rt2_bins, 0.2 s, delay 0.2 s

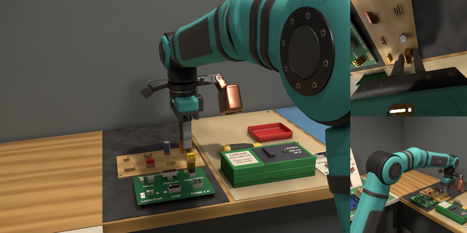R 826 -207 35, 0 0 -100, 94 -34 0, 24. Camera 126 219 391, 82 -47 -33, -51 -86 -6

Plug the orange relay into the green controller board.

0 128 128 128 128 128 128 252
